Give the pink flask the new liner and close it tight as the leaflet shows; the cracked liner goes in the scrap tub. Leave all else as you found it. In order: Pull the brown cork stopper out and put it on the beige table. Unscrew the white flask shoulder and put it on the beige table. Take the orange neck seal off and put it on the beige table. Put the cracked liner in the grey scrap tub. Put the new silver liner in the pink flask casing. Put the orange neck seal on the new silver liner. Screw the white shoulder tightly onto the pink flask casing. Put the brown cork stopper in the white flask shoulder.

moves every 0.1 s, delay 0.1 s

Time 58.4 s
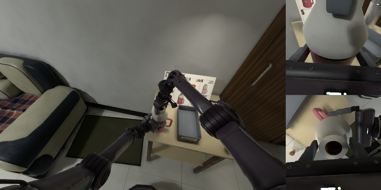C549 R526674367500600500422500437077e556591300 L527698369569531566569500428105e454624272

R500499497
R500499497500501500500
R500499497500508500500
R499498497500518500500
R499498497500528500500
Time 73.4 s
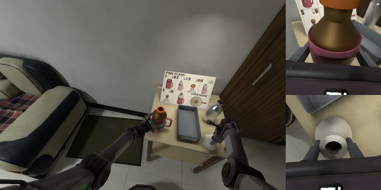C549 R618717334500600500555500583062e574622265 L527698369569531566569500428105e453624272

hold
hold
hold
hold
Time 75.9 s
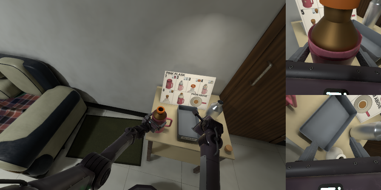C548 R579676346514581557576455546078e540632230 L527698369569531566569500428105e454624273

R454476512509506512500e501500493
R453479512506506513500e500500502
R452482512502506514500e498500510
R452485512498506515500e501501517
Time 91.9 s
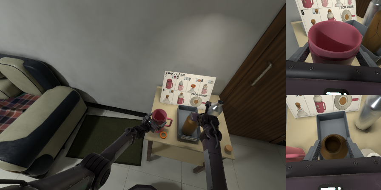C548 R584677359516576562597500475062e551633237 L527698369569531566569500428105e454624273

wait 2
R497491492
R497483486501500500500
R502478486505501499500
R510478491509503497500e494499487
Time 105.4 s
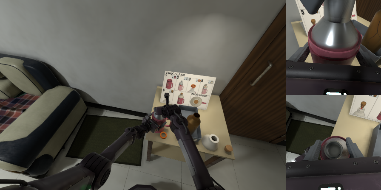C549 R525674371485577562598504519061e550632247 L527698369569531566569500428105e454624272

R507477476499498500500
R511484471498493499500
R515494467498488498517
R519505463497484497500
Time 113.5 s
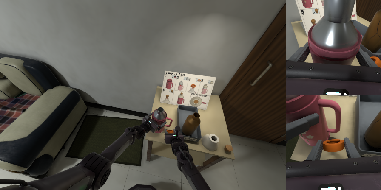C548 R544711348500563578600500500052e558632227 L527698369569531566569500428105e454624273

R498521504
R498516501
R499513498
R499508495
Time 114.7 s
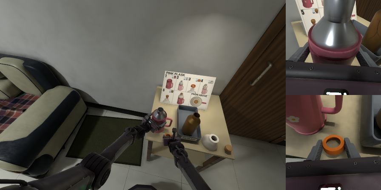C548 R544727346500579561600500499052e555633238 L527698369569531566569500428105e454624273

R500510494488500500500
hold
R499500500498500500500
hold
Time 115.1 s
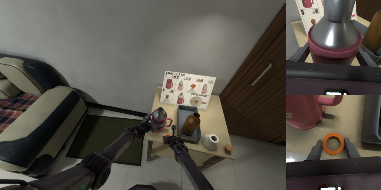C548 R544730344500586551600500499052e555633241 L527698369569531566569500428105e454624273

hold
hold
hold
R499491500500500500490
R499481500
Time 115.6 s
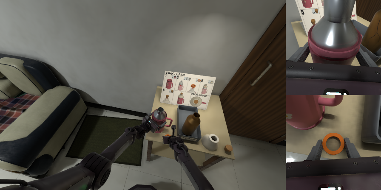C548 R544728344500587550600500499052e555633240 L527698369569531566569500428105e454624273

R500468499501499500500
R500459497
R500453496502498499500
R500449496503497500500
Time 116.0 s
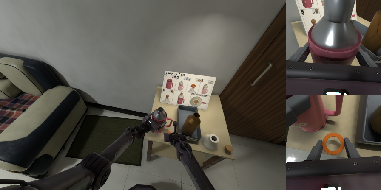C548 R544714343500586551600500500052e557633234 L527698369569531566569500428105e454624272

R500447496502497500500
R500447497502497500500
R499447497503497500500
R499447496503497500500
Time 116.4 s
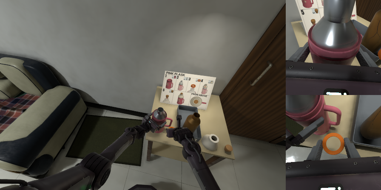C548 R544689342497584554600500506051e560632223 L527698369569531566569500428105e454624273

R499448497502497500500
R496449502502497500500
R490455512502497500500
R483463523501496500500
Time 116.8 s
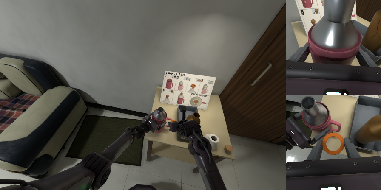C548 R542667344494582557599500511051e558632224 L527698369569531566569500428105e454624273

R477476532501496500500
R474488537501496500500
R474495538501497500500
R475498535500497500500
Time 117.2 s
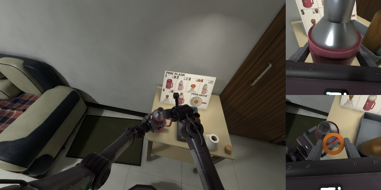C549 R533661358491582557599500516051e556633237 L527698369569531566569500428105e454624272

R480499527
R486498518501499501500
R493498508
hold
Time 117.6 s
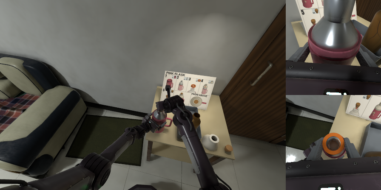C549 R526660369489582556598500518051e553631251 L527698369569531566569500428105e454624272

R500499498
hold
hold
hold
R499500499
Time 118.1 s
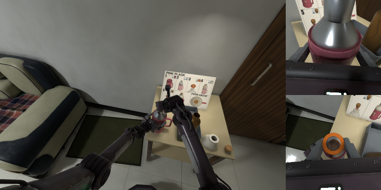C549 R526661369489582557598500518051e553631251 L527698369569531566569500428105e454624272

R499502499
R499504499
R499504499
R499505499
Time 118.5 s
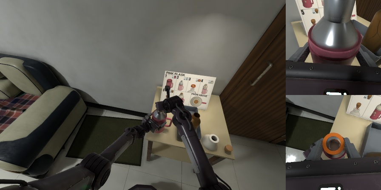C549 R526662369489582557598500518051e553631251 L527698369569531566569500428105e454624272

R499505498
R499504498
R499504499
R499504499
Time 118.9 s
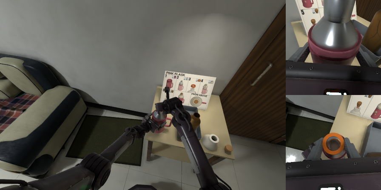C549 R526665369489582557598500518051e553631251 L527698369569531566569500428105e454624272

R499504499
R499505499
R500505498
R500504498
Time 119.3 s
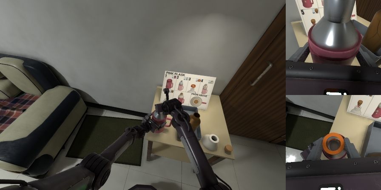C549 R526668369489582557598500518051e554631250 L527698369569531566569500428105e454624272

R499504498
R499504499
R500504499
R500505498
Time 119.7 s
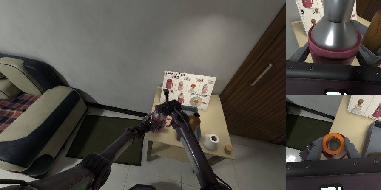C548 R526669370489582557598500518051e554631250 L527698369569531566569500428105e454624272

R499499499 L499498498500500500500
R500499499
hold
hold
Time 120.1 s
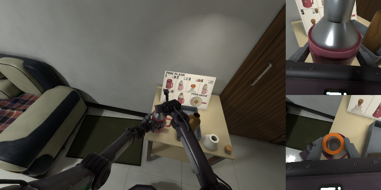C548 R526669370489582557598500518051e554631251 L527698369569531566569500428105e454624272

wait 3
R500497499
R500497500
R500499500
R499502499
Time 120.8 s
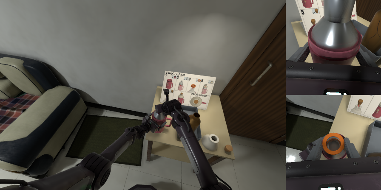C548 R526669370489582557598500518051e554631251 L527698369569531566569500428105e454624272

R499503499
R500505499
R500507499
R499499499
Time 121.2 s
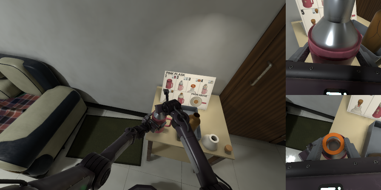C548 R526669371489582557598500518051e554631251 L527698369569531566569500428105e454624273

hold
hold
hold
hold
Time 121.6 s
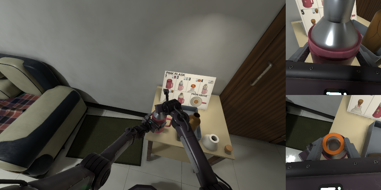C548 R526669370489582557598500518051e554631251 L527698369569531566569500428105e454624272

hold
R500499498
R500497498
R499497497
R499500497
R500503498
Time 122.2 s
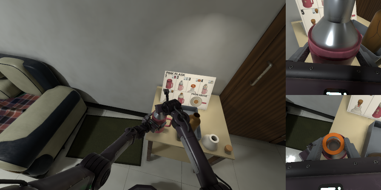C548 R526669370489582557598500518051e554631250 L527698369569531566569500428105e454624272

R500504499
R500505499
R500508499
R500499499
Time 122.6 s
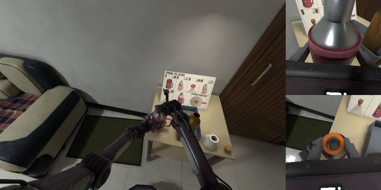C548 R526669370489581557598500518051e554631251 L527698369569531566569500428105e454624273

hold
R499499500
hold
hold
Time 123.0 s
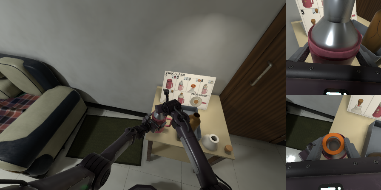C548 R526669370489582557598500518051e554631251 L527698369569531566569500428105e454624272

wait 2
R500497499
R500497500
R499500500
R499503500
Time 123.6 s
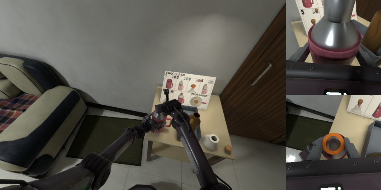C548 R526669370489582557598500518051e554631251 L527698369569531566569500428105e454624272

R499504499
R500506498
R500499499
hold
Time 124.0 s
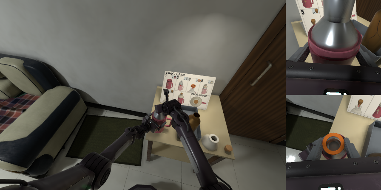C548 R526669370489582557598500518051e554631251 L527698369569531566569500428105e454624273

hold
hold
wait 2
R499499498
R499498497
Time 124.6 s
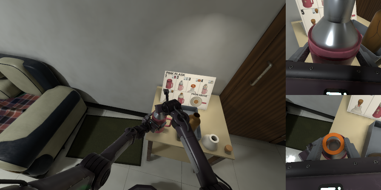C548 R526669370489582557598500518051e554631251 L527698369569531566569500428105e454624272

R500498495
R500498495
R500500496
R500503498
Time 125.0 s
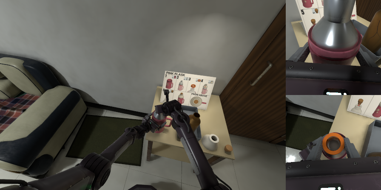C548 R526669369489582557598500518051e554631250 L527698369569531566569500428105e454624272

R500504498
R500504499
R500504499
R500504499
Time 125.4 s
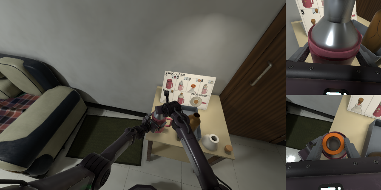C548 R526671369489582557598500518051e554631249 L527698369569531566569500428105e454624272

R499503498
hold
hold
R500499499
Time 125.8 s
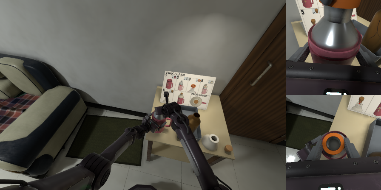C548 R526672369489582557598500518051e554631249 L527698369569531566569500428105e454624272

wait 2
R500499499500500499520
hold
R500499499500500500500
R499499498
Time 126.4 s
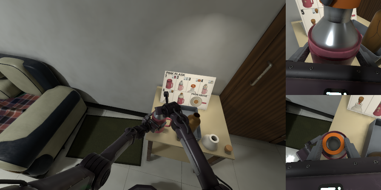C548 R526672369490582557598500518060e554631250 L527698369569531566569500428105e454624272

hold
hold
hold
hold
R501492494
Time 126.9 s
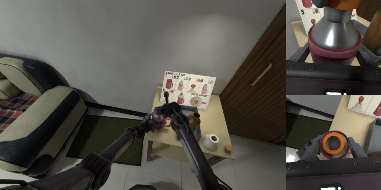C548 R526672369490582557598500518071e554631250 L527698369569531566569500428105e454624272

R503485488
R509486483500498498500
R516491480500496495500
R525498477501495492500
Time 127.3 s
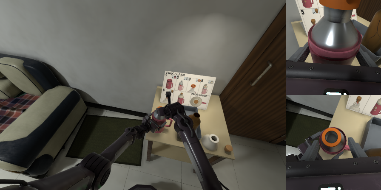C548 R530667362491582556598496521071e557632243 L527698369569531566569500428105e454624273

R533503474501493490500
R538506470500492488500
R540507469499492487516
R541508470498491487500
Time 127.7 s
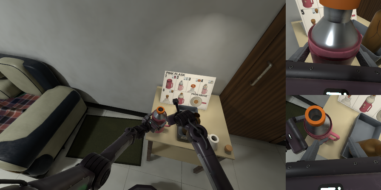C548 R544669351498583556593482531071e565632234 L527698369569531566569500428105e454624273

R542509471497491488500
R544511474495492488500
R545514478493492488500
R545517482491491490500
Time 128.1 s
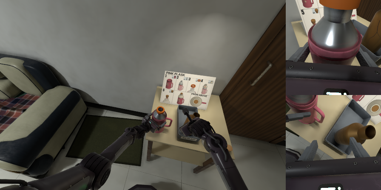C548 R566675338507586550582466546087e576628222 L527698369569531566569500428105e454624273

R545519486489491492500
R545521491488492493500
R545523495487493495500
R544524497485493497500
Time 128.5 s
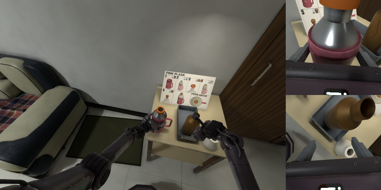C548 R586685334511593535571469562087e576628228 L527698369569531566569500428105e454624273

R542524499485492499500
R542524501486492500500
R542523501486492501500
R541522501487492503500
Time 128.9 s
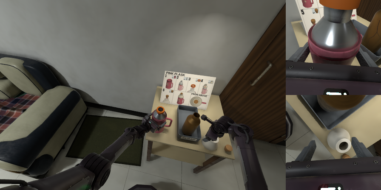C548 R606696334507599514563485576087e582625246 L527698369569531566569500428105e453624272

R537521500489493504500
R528515499491495503500
R518509498494497502500
R508504498498498501500
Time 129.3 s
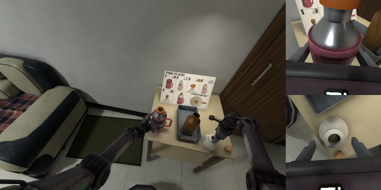C549 R618704335500600500556499583087e588616261 L526698369569531566569500428105e453624272

R502500498
hold
hold
hold
hold
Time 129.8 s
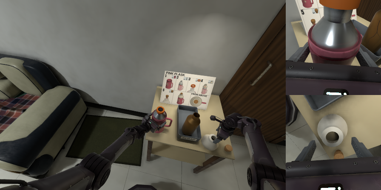C548 R619704334500600500555499583087e589616262 L527698369569531566569500428105e453624272

R498499498
hold
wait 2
R499505499
R499513499
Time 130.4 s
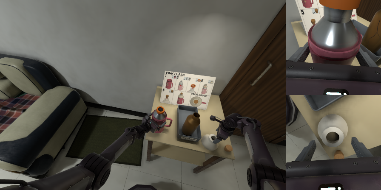C548 R619706334500600500556499583087e589616262 L527698369569531566569500428105e453624272

R498518499500500500500
R498520499
R499517498
R500512499500500500464
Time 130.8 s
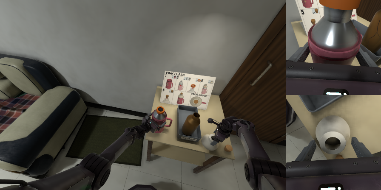C548 R619714334500600500556500583087e588614265 L527698369569531566569500428105e453624272

R499506499
R499501498
hold
hold
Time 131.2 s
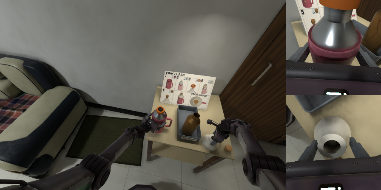C548 R619717334500600500556500583063e588612269 L527698369569531566569500428105e453624272

hold
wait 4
R498497498
hold
hold
